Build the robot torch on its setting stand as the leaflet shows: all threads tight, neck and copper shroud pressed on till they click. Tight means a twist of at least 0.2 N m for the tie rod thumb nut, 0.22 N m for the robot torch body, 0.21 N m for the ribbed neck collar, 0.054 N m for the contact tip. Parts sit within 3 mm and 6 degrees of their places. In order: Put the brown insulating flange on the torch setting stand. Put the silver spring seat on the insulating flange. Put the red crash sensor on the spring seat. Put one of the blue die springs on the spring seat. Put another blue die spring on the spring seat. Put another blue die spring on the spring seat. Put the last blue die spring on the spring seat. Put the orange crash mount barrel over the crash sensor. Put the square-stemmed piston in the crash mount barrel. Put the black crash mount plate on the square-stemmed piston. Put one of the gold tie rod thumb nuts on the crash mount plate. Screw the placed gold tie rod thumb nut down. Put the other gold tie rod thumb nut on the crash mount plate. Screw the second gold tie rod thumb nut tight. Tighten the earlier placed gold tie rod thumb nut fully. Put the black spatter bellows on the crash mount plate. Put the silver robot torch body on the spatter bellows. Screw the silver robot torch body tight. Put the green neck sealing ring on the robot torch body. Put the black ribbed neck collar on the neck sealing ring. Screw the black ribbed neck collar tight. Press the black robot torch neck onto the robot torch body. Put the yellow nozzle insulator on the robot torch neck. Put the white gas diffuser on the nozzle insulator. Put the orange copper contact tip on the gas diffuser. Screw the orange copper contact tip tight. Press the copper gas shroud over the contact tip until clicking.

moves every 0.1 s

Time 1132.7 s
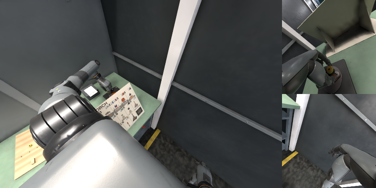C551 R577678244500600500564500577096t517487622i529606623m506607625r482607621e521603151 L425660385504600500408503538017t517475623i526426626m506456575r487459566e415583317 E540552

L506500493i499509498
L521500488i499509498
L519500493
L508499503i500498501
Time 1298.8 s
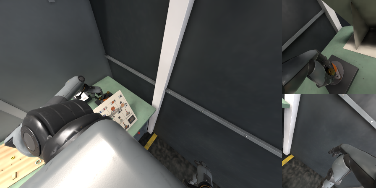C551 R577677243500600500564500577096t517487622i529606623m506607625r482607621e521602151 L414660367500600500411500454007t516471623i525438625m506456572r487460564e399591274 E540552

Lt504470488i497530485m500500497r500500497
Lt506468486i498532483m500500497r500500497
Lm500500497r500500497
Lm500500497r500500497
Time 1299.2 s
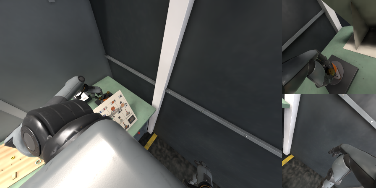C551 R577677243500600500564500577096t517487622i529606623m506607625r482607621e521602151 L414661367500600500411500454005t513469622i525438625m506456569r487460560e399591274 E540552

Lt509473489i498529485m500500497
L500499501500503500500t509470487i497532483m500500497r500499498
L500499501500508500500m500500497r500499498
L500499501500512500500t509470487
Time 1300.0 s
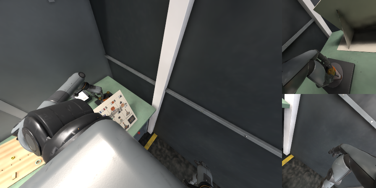C551 R577677243500600500564500577096t517487622i529606623m506607625r482607621e521602151 L414660367500600500402500482007t516470623i525438625m506455563r487458557e399590281 E540552

L501499499499514500500
L501499499500514500500
L501499499500514500500t507472489i498529486r500499499
L501499499500514500500t507469487i497532484
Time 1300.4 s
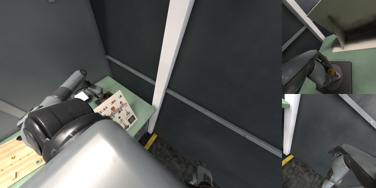C551 R577677243500600500564500577096t517487622i529606623m506607625r482607621e521602151 L414660367500600500400500503007t516470623i525438625m506455563r486458556e400589287 E540552

L500499499500514500500t507472489i498529486
L501499500499514501500t506477491i498524489
L501499499499513501500t506474490i498528487
L500499499500513500500t505470488i497530485
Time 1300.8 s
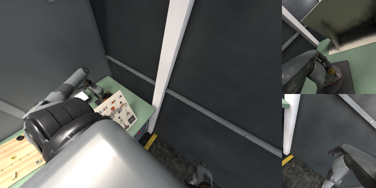C551 R577677243500600500564500577096t517487622i529606623m506607625r482607621e521602150 L414660367500600500403500523007t518471623i525438625m506455563r486457556e402588292 E540552

L500499499500514500500t504473489i498527487
L500499499500514500500t505470488i498530485
L501499499500514500500t506469486i498531483
L501499499500514501500
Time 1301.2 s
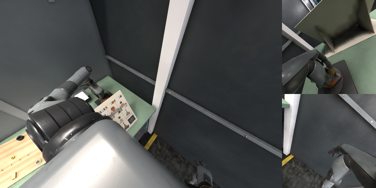C551 R577677243500600500564500577096t517487622i529606623m506607625r482607621e521602151 L414660367500600500410500543007t517470623i525439624m506455563r486457556e403587297 E540552

L501499499500514501500
L500499499500514500500i498531484
L500499500500514500500t506474491i498525489
L500499500500514500500
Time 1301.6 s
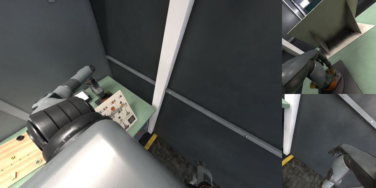C551 R577677243500600500564500577096t517487622i529606623m506607625r482607621e521602151 L415660367500600500421500562007t517471623i525438625m506455563r486457556e405586302 E540552

L500499499500514500500t506471489i498528486
L500499499500514501500t505468486i498531483
L500499499500514501500
L500499499500514500500
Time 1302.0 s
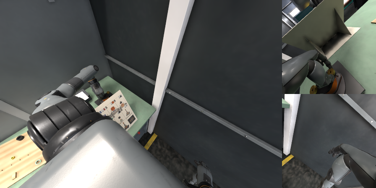C551 R577677243500600500564500577096t517487622i529606623m506607625r482607621e521602151 L415661366500600500436500577007t516470623i525439624m506455563r486457556e407585305 E540552

L500499500499514500500i498531484
L501499500500514500500e501493508
L501499500500513500500e498488507
L500499499500514501500
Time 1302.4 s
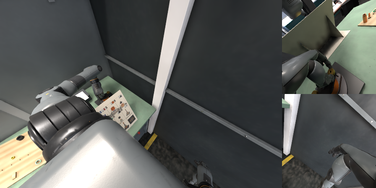C551 R577677243500600500564500577096t517487622i529606623m506607625r482607621e521602151 L415660366500600500453500588007t516470623i525438624m506455563r486457556e407582308 E540552

L500499499500514500500
L500499499500514500500
L500499499500514500500e500493505
L500499500500511500500
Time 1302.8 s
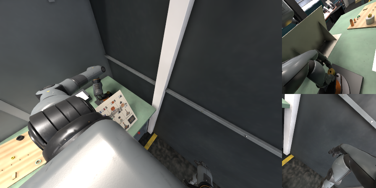C551 R577677243500600500564500577096t517487622i529606623m506607625r482607621e521603151 L415661366500600500473500596007t516470623i525438624m506455563r486457556e408581310 E540552

hold
hold
hold
hold
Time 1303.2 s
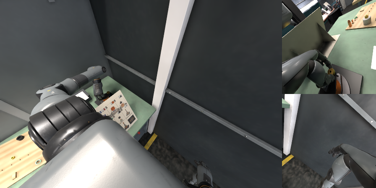C551 R577677243500600500564500577096t517487622i529606623m506607625r482607621e521602151 L415661366500600500475500597007t516470623i525438625m506455563r486457556e408580310 E540552

L500498500
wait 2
Lt505476491i498524489
Lt502492498i499509497
Lt500501500i500499500
Lt500501500i500499500
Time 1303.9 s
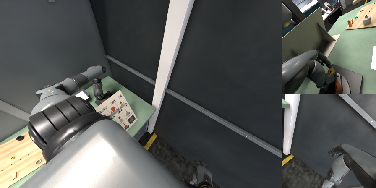C551 R577677243500600500564500577096t517487622i529606623m506607625r482607621e521602151 L415660366500600500475500597009t516471623i525437625m506455563r486457556e408580310 E540552

Lt500501500i500499500
Lt500502500i500499500
Lt500505500i500496500m500500502r500501502
Lt501505500i501495500m500501506r500501505
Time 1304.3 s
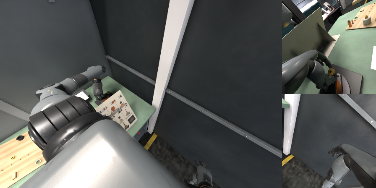C551 R577677243500600500564500577096t517487622i529606623m506607625r482607621e521602151 L415660366500600500475500597015t516475623i525433625m506455564r487458557e408580310 E540552

Lt501503501i500497500m500502507r500500506
Lm500501507r500501505
Lm500500505r500501505
Lm500499504r500501504
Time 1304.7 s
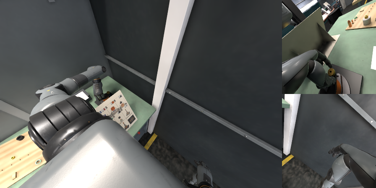C551 R577677243500600500564500577096t517487622i529606623m506607625r482607621e521602151 L415660366500600500475500597017t517477624i526431625m506457573r487459564e408580310 E540552

Lr500501503
hold
hold
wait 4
L500500500500490500500
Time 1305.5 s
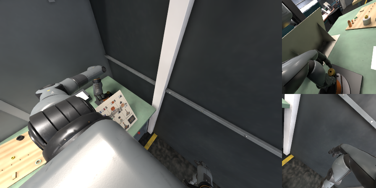C551 R577677243500600500564500577096t517487622i529606623m506607625r482607621e521602151 L415660366500600500473500596017t517477624i526431625m506456575r487460566e408580310 E540552

L500500500500479500500
L500500500500471500500
L499500500500467500500e492499489
L499500501501465500500
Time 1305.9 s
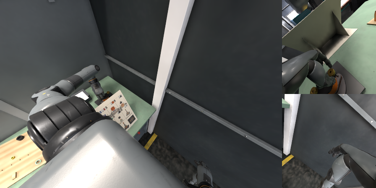C551 R577677243500600500564500577096t517487622i529606623m506607625r482607621e521602151 L415660366500600500434500575017t517477624i526431625m506456575r487460566e406581307 E540552

L499500501501465500500
L500500500500465500500
L499500500500465499500
L499500500501466499500
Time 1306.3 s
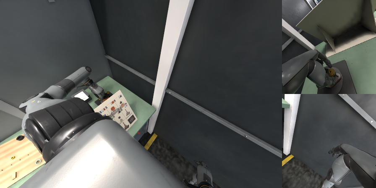C551 R577677243500600500564500577096t517487622i529606623m506607625r482607621e521602151 L414660367500600500405500530017t517477624i526431625m506456575r487460566e401581298 E540552

L499500500501466500500
L499500500500467500500e488498472
L499500500500470500500
L499499500501477500500
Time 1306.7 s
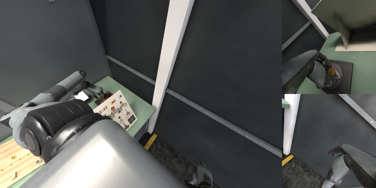C551 R577677243500600500564500577096t517487622i529606623m506607625r482607621e521602151 L414660367499600499401499483017t517477624i526431625m506456575r487460566e396581286 E540552

L499500500501485500500
L500500500501492500500
hold
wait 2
Lt500493500i499505500
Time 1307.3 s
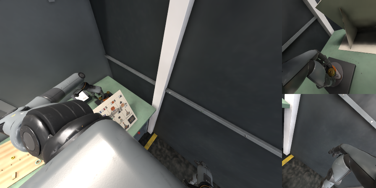C551 R577677243500600500564500577096t517487622i529606623m506607625r482607621e521602151 L414660367499600500404500473017t517477624i526431625m506456575r487460566e394581281 E540552

hold
Lt500494500i499506500
Lt500499500i499506500
Lt501492498i500507498
Lt502479493i498518492m500500498r500500498
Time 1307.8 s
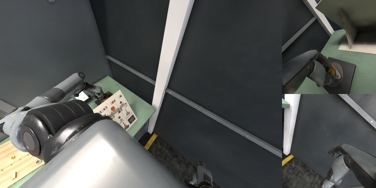C551 R577677243500600500564500577096t517487622i529606623m506607625r482607621e521602151 L414660367500600500404500473009t517472624i525437626m506456575r487460566e394581281 E540552

Lt504467486i498529485m500500497r500500497
L500500500t505465485i497532484m500500497r500500497
Lm500500497r500500497
Li497532484m500500497r500500497
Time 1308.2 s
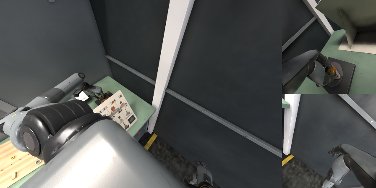C551 R577677244500600500564500577096t517487622i529606623m506607625r482607621e521602151 L414660367500600500404500473006t514469623i525438625m506456571r487460563e394581281 E540552

Lm500500497r500500497
Lt508467485m500500497r500500497
hold
L500500501500504500500m500500497r500499498
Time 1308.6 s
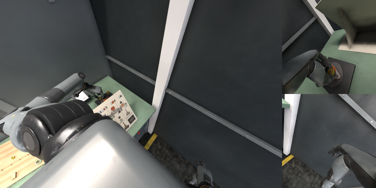C551 R577677243500600500564500577096t517487622i529606623m506607625r482607621e521602151 L414660367500600500404500473005t514469623i525438625m506456567r487460559e394581281 E540552

L501500501500509500500
L501500501499513500500i497532483m500500497r500499498
L501500501499514500500
L501500500500514500500
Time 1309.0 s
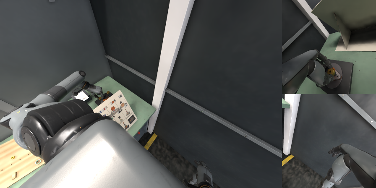C551 R577677243500600500564500577096t517487622i529606623m506607625r482607621e521602151 L414660367500600500401500489006t515469623i525438625m506456564r487459557e396581286 E540552

L501499500500514500500t508467485m500499499r500498499
L501499500500515500500
L501500500500515500500
L501500500500514501500
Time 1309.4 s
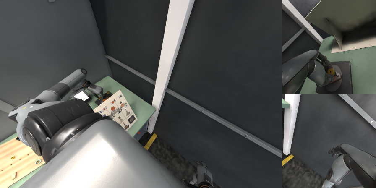C551 R577677243500600500564500577096t517487622i529606623m506607625r482607621e521602151 L414660367501600500401500510006t515469623i525438625m506455563r486457556e398582291 E540552

L501500500500514501500
L501500500499515500500
L501500500499515500500
L501499500500514500500
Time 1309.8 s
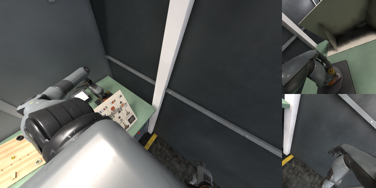C551 R577677243500600500564500577096t517487622i529606623m506607625r482607621e521602151 L414660367500600500405500531006t516469623i525438625m506455563r486457556e400582297 E540552

L501499499500514501500
L501500499500514501500e504496512
L501500499500514500500
L501499499500514500500
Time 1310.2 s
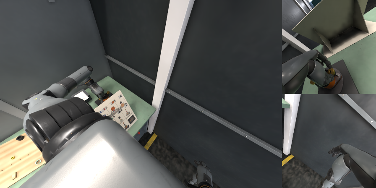C551 R577677243500600500564500577096t517487622i529606623m506607625r482607621e521602151 L414660367500600500414500550006t516469623i525438625m506455563r486457556e402581301 E540552

L501499499499514500500
L501500499499514500500
L501499499500514501500
L501499499500514501500
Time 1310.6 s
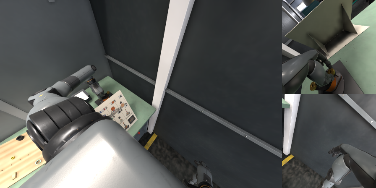C551 R577677243500600500564500577096t517487622i529606623m506607625r482607621e521602151 L414660367500600500426500567006t516469623i525438625m506455563r486457556e404581305 E540552

L501500499500514500500
L501499499500514500500
L501499499500514500500
L501500499500515500500
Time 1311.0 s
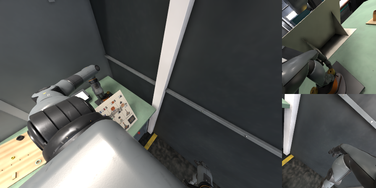C551 R577677243500600500564500577096t517487622i529606623m506607625r482607621e521602151 L415660366500600500442500581006t516469623i525438625m506455563r486457556e406580308 E540552

L501499499500515500500
L501499499500514501500
L501499499500514501500
L501499499500514500500
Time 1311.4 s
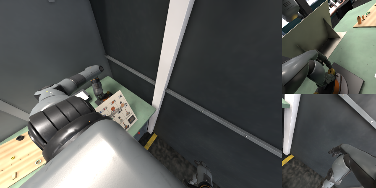C551 R577677243500600500564500577096t517487622i529606623m506607625r482607621e521602150 L415660366500600500461500592007t516469623i525438625m506455563r486457556e407580309 E540552

L501499499500514500500
L501499499500511500500
hold
hold
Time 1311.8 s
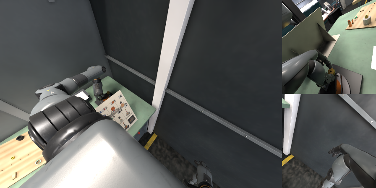C551 R577677243500600500564500577096t517487622i529606623m506607625r482607621e521602150 L415660366500600500475500597007t517469623i525438625m506455563r486457556e408580310 E540552

L500499499t505474490i498525488
Lt501491498i499509497
Lt500501500i500499500
Lt500501500i500499500
Lt500501500i500498500
Lt500501500i500498500
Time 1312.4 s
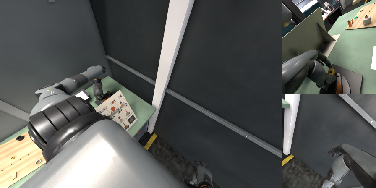C551 R577677243500600500564500577096t517487622i529606623m506607625r482607621e521602151 L415660366500600500475500597011t517473624i525435625m506455563r486457556e407580310 E540552

Lt500505499i501495500m500501502r500501502
Lt500506499m500501506r500502505
Lt500504500r500503506
Lt500501500m500500506r500502507
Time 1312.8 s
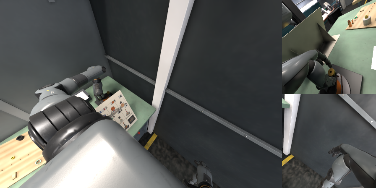C551 R577677243500600500564500577096t517487622i529606623m506607625r482607621e521602151 L415660366500600500475500597018t517478623i526431625m506456569r487460562e407580310 E540552

Lt500499500m500500506r500501505
Lt500499500m500500505r500500504
hold
hold
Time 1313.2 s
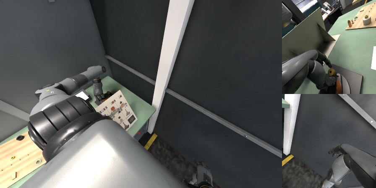C551 R577677243500600500564500577096t517487622i529606623m506607625r482607621e521602151 L415660366500600500475500597017t517477623i526430625m506456574r487460566e407580310 E540552

L500500500500490500500m500500501
L500500501500479500500
L500500500500471500500
L499500500500467500500
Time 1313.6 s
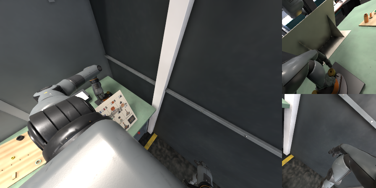C551 R577677243500600500564500577096t517487622i529606623m506607625r482607621e521602151 L415660366500600500444500583017t517477623i526430625m506456575r487460567e406581308 E540552

L499500501500465500500e490499486
L500500501500465500500
L500499501501466500500
L499500500501466499500
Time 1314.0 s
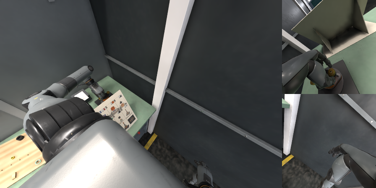C551 R577677243500600500564500577096t517487622i529606623m506607625r482607621e521602151 L414660367499600500410499543017t517477623i526430625m506456575r487460567e402580301 E540552

L499500500501465499500
L499500500501466500500
L499500500500467500500e489498471
L499500500500470499500
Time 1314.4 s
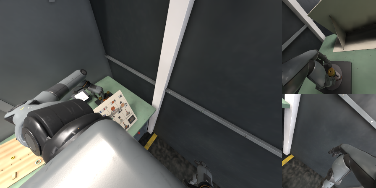C551 R577677243500600500564500577096t517487622i529606623m506607625r482607621e521603151 L414660367500600499400499493017t517477623i526430625m506456575r487460567e397581289 E540552

L499500500501477499500
L500500500501485500500
L500500500500492500500
hold
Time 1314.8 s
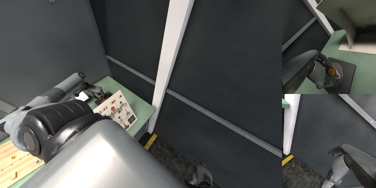C551 R577677243500600500564500577096t517487622i529606623m506607625r482607621e521602151 L414660367500600500404500473017t517477623i526430625m506456575r487460567e395581282 E540552

hold
hold
Lt500496500i500505500
hold
Lt500496500i500505500
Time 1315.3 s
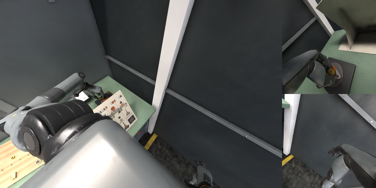C551 R577677243500600500564500577096t517487622i529606623m506607625r482607621e521602151 L414660367500600500404500473012t517474623i525435625m506456575r487460567e395581282 E540552

Lt500496500i500505500
Li500505500
Lt500501500i500502500
Lt501488496i499513495m500500498r500500499
Lt503475491i498524489m500500497r500500497
Lt504467486i497531483m500500497
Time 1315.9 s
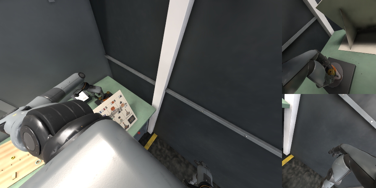C551 R577677243500600500564500577096t517487622i529606623m506607625r482607621e521602151 L414660367500600500404500473007t516471623i525438625m506456573r487460565e395581282 E540552

Lm500500497r500500497
Lt505468487i497531484m500500497r500500497
Lm500500497r500500497
Lm500500497r500500497
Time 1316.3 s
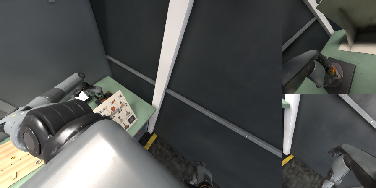C551 R577677243500600500564500577096t517487622i529606623m506607625r482607621e521602151 L414660367500600500404500473006t515470623i525439624m506456569r487460561e395581282 E540552

hold
Lt506468487m500500497r500499497
L500500500500504500500
L500500500500509500500m500500497
L500500501500513501500r500499499
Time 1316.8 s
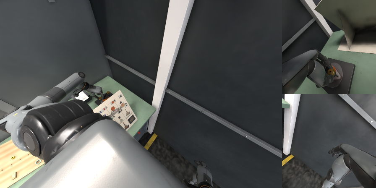C551 R577677243500600500564500577096t517487622i529606623m506607625r482607621e521602151 L414660367500600500402500479006t515470623i525438625m506456565r487459558e395581283 E540552

L501500501500514501500
L500500500500514500500
L500500500500515500500
L501500500500515500500
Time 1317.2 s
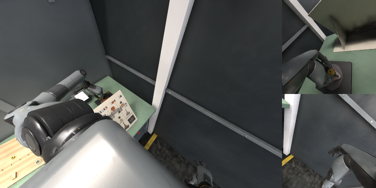C551 R577677243500600500564500577096t517487622i529606623m506607625r482607621e521602151 L414660367500600500400500500006t515470623i525438625m506456564r487458557e397582289 E540552

L501500500500514500500
L501500501500514500500
L501500500500514500500
L501499500500514501500t507468486m500499499r500499499
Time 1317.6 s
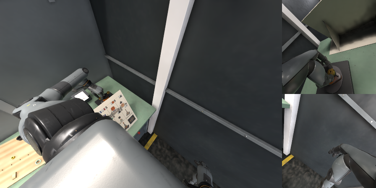C551 R577677243500600500564500577096t517487622i529606623m506607625r482607621e521602151 L414660367500600501402500521006t515470623i525438625m506456564r487458557e399582294 E540552

L501500500499515501500
L500500500499515500500
L500499500500514500500e504496513
L501500500500514500500
